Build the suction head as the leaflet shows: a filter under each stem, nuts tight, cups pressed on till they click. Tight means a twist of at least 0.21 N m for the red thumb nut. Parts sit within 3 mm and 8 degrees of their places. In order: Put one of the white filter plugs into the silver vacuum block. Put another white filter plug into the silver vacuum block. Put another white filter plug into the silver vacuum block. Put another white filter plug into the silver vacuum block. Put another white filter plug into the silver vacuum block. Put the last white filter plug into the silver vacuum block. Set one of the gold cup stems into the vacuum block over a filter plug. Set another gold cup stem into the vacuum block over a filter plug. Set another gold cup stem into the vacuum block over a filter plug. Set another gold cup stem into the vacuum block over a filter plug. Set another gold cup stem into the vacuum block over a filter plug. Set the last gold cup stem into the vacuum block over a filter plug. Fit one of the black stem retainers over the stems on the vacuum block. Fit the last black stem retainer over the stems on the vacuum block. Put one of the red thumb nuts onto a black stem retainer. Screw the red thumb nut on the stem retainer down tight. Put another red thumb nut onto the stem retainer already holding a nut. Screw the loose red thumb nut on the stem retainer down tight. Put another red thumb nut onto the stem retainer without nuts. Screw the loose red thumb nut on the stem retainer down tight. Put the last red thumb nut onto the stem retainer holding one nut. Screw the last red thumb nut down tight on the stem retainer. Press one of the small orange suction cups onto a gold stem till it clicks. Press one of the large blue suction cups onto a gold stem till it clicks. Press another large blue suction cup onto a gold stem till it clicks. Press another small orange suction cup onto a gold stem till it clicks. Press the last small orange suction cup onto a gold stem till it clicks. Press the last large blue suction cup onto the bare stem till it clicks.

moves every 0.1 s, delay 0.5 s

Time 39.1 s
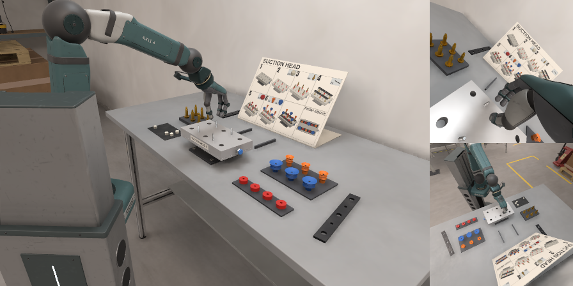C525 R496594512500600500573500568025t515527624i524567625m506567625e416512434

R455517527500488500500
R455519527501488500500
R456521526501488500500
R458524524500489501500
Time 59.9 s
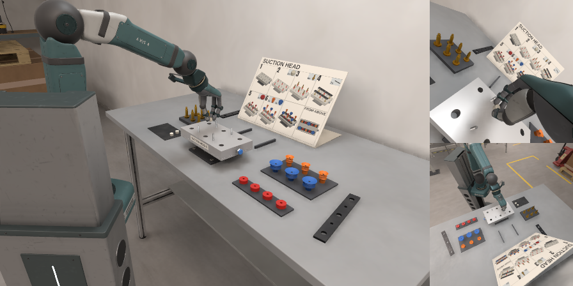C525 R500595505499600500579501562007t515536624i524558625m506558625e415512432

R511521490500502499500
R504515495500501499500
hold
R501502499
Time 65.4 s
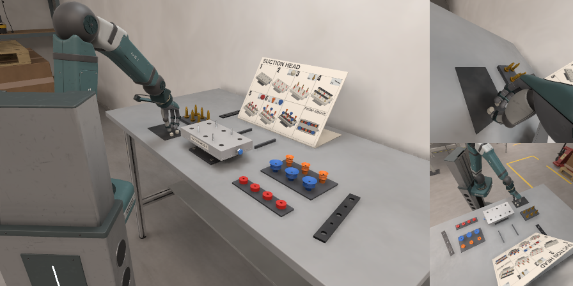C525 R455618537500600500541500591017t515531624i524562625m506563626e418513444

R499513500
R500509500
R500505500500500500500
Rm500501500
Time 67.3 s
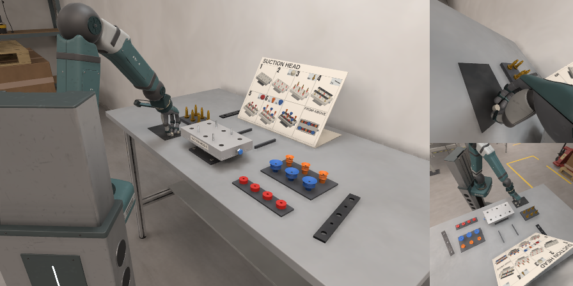C525 R455623537500600500541500591012t515534624i524560625m506560625e419514447

Rt501509497i499495498m500499498
Rt501507498i499497499
Rt501507498i499497499m500497499
Ri499496499
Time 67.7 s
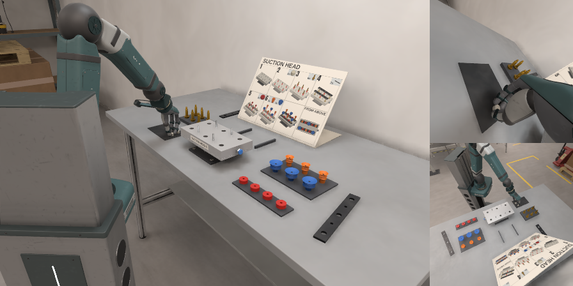C525 R455623537500600500541500591010t515533625i524559626m506557626e419514447

hold
hold
Rt500503499i500498499m500499499
Rt500499500i500501500m500501500
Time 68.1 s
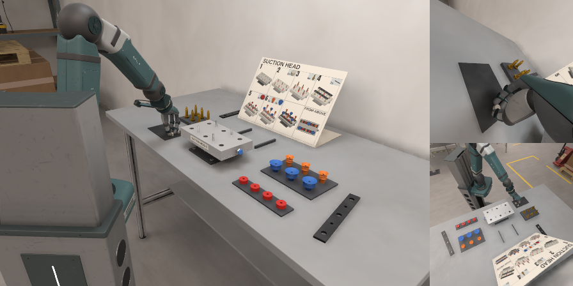C525 R455623537500600500541500591008t515535624i524558626m506558625e419514447

Rt500498500i500503500m500503500
Rt500497500i500504500m500504500
Rm500503500
Rt500499500i500503500
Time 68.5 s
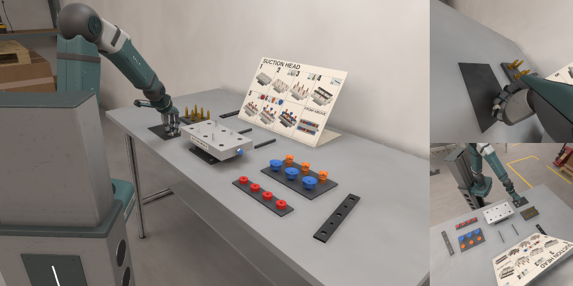C525 R455623537500600500541500591008t515535624i524558626m506558625e419514447

hold
hold
hold
hold
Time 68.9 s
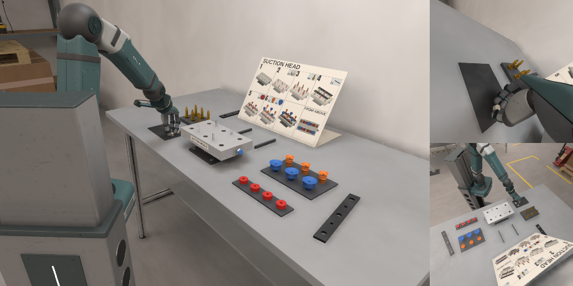C525 R455623537500600500541500591015t515532624i524562625m506562625e419514447

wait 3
Rt500504500i500495500m500495500
hold
Rt500504500i500494500m500495500
Rt500499500i500494500m500500499
Rt500501500i500499500m500499500
Rt501505499i499498499m500497499
Rt501509497i499498498m500496498
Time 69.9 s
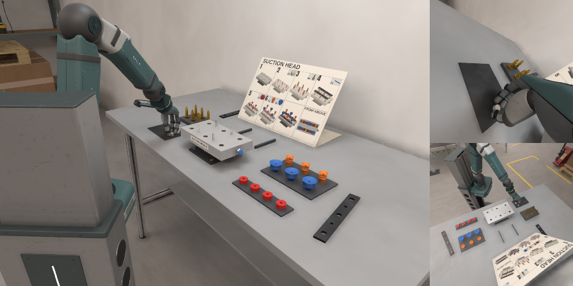C525 R455623537500600500541500591010t515534624i524560626m506559625e419514447

Rt501507498m500497499
Rt501507498i499497499
R500498500
R500490500m499496498
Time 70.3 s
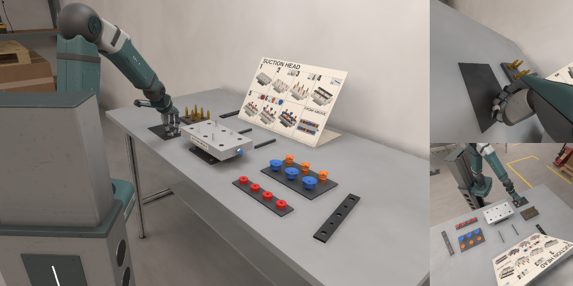C525 R455623537500600500541500591009t515534625i524558626m506558625e419514447

R501481499
R505472494500502500500
R511467488500504500500
R521466478500507500500
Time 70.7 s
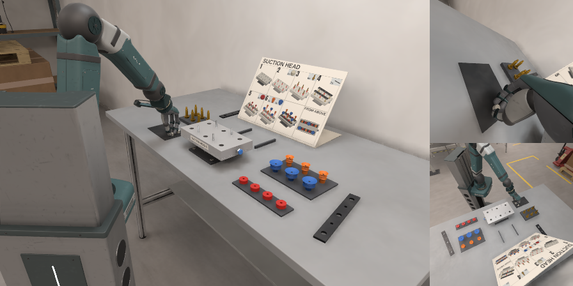C525 R455622537500600500541500591008t515535624i524558626m507558625e419514447

R529469470500510500500
R534472464499512500500t500507498i499496499
R536477462499513500500t500508497i499495498
R535488464499512500500t500509497m500496498
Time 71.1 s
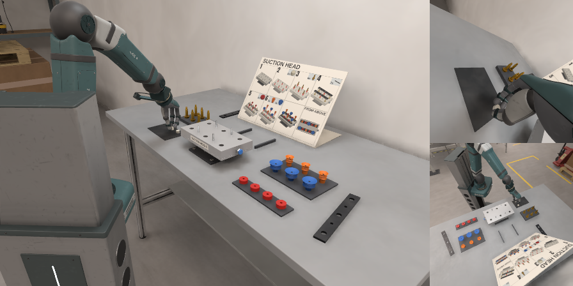C525 R457612534500600500543500590008t515535624i524558626m506558625e416512439

R531500468499511500500
R520511480
R510515491500503499500
R504511497t500508498i500496499m500497499
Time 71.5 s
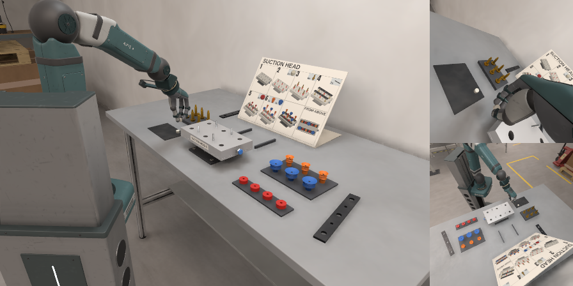C525 R469600521500600501557500582007t515535624i523558626m506558625e411512428

Rt500506498i500497499
hold
hold
hold
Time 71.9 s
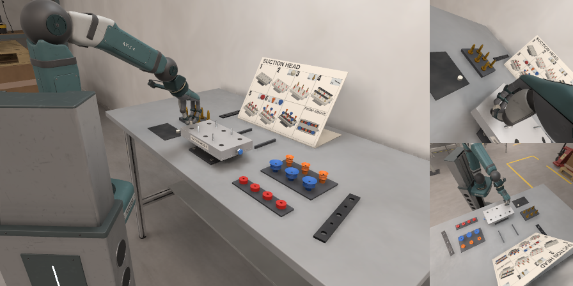C525 R477603513500600500565500576007t515536624i523558625m506557625e410512428

R501502500
R501503500
R500504500
R500503500
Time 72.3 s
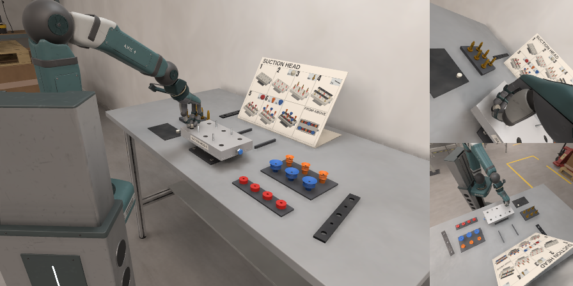C525 R478604512500600500566500575007t515535624i524558625m506558625e410512428

R500502500
hold
hold
Rt500503499i500499499m500498499
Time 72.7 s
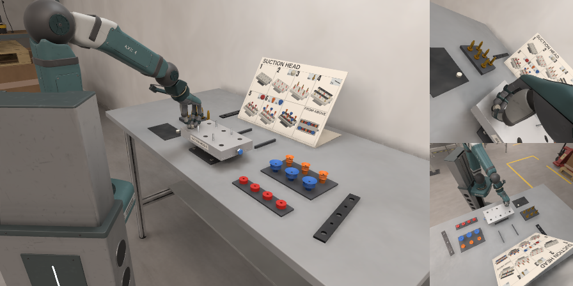C525 R478605512500600500566500575007t515535624i524558625m506558625e410512429

Rt500499500i500499500m500499500
Rt500498500i500502500m500502500
Rt500496500i500504500m500504500
Rt500493500i500509500m500509500
Rt500491500i500509500m500508500
Rt501491501i499507500m500505500
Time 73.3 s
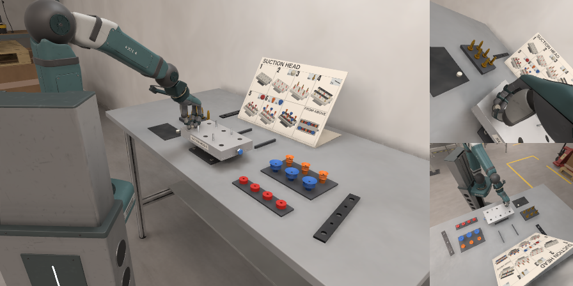C525 R478605512500600500566500575008t515535624i524558625m506558625e411512429

Rt501493501
Ri500500501
Ri500498500
Ri500498500
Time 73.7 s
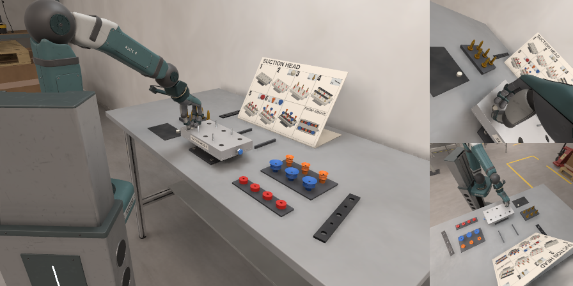C525 R478605512500600500566500575019t515530624i524564625m506564625e411512429

Rt500502500
Rt500507499i500498499m500498499
R500496500t500511498i500496499m500496499
R500488500t501511498m500496499
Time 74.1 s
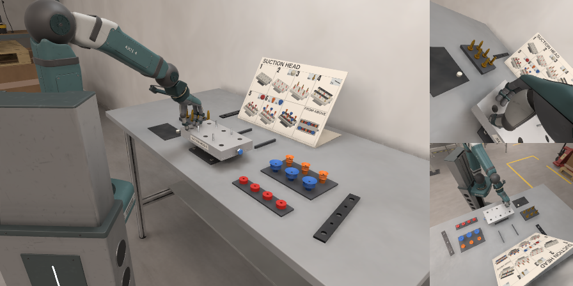C525 R478605512500600500566500575029t515524624i524568625m506567625e411512429

R496483507500498500500i500497500
R489484519500494500500t499494501i500503501m500503501
R482494531499491500500t499492502
R478506538500490500500
R475514541500490500500
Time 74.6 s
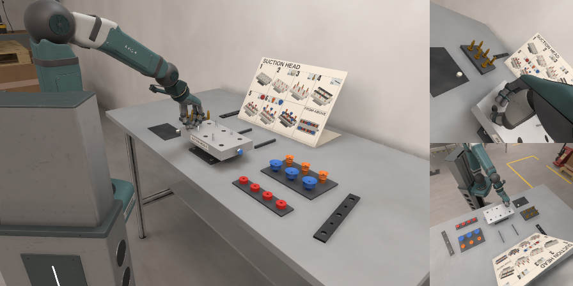C525 R478603512500600500566500575016t516533623i524564624m506564624e410512428

R474519542500490500500
R475524540501490500500
R478529535501492500500
R482530526501494500500
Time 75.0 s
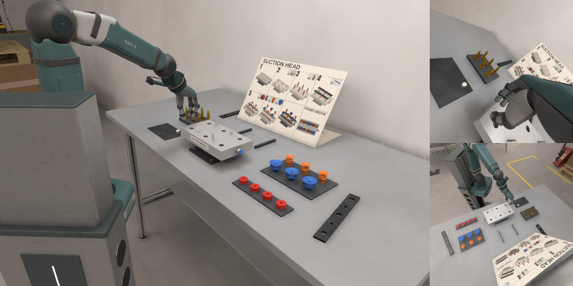C525 R472600523500600500557500582023t515528624i524566625m506566625e412512431

R489527515
R494519506
hold
R499502501500500500500
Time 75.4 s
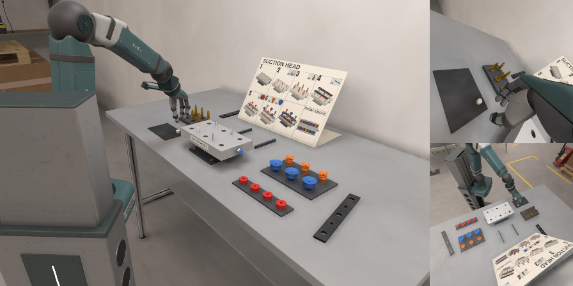C525 R463610539500600499545500589025t515527624i524567625m506567625e418513443

hold
hold
hold
R501505502
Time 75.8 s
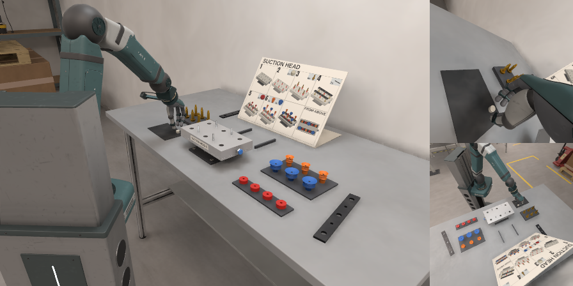C525 R460618543500600500542500591025t515527624i524567625m506567625e421514450

R502511504
R502513503
R501510501
R500505500
hold
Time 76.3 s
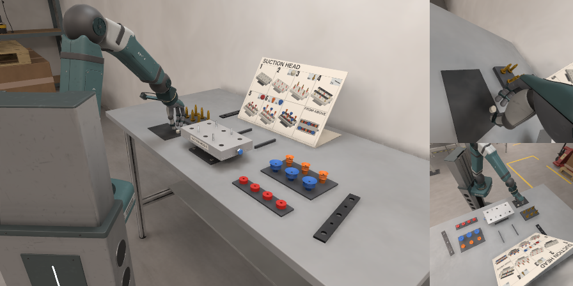C525 R460618543500600500542500591025t515527624i524567625m506567625e421515450

hold
hold
Rt500506500i500496500m500496500
hold
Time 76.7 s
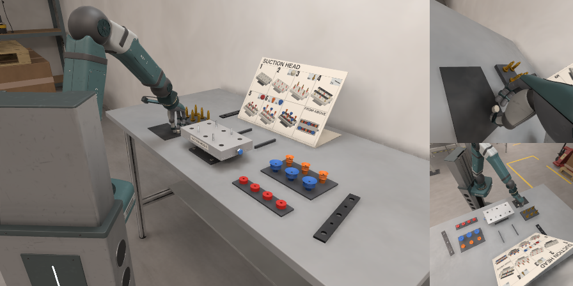C525 R461622544500600500542500591025t515527624i524567625m506567625e422516453

Ri500495500m500496500
Rt500505500i500495500m500496500
Rt500504500i500495500m500496500
Rt500504500i500495500m500496500
Rt500500499m500495500
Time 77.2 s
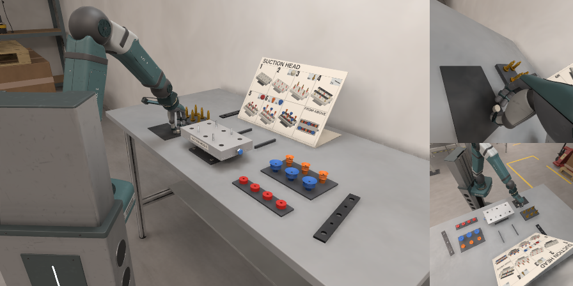C525 R461623544500600500542500591018t515531624i524564625m506564625e422516453

Rt500502500i500499500m501500500
Rt501506498i499498499m500499499
Rt501511497i499497498m500498498
Ri499496498
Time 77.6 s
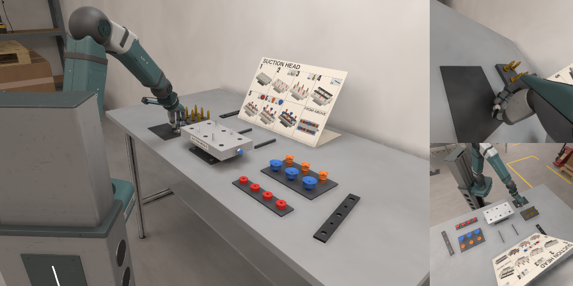C525 R461623544500600500542500591010t515535625i524559626m506560625e422516453

Ri499495498m500496498
hold
hold
R500492500t501509497
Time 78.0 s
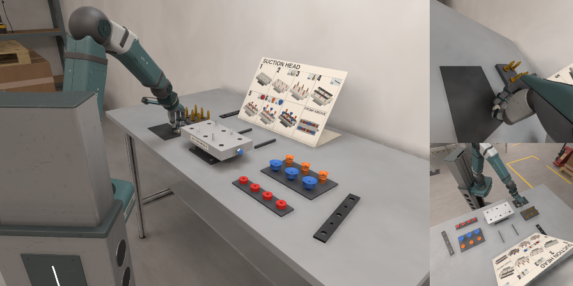C525 R461623544500600500542500591008t515536624i524558625m506559625e422516453

R501483499t501510497
R505476497500501500500
R511473494500503500500i499494498
R522472488500506500500
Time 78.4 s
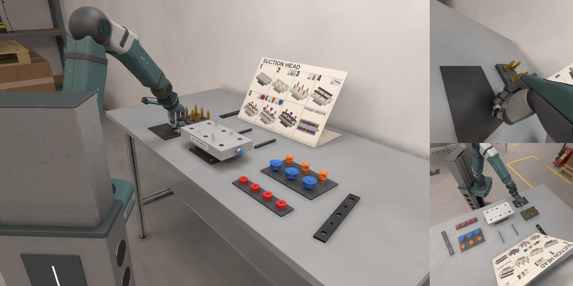C525 R461623544500600500542500591007t515536624i524558625m506559625e422516453

R531472481500508500500
R537474477500510500500
R540477476500511500500
R542481475499511500500
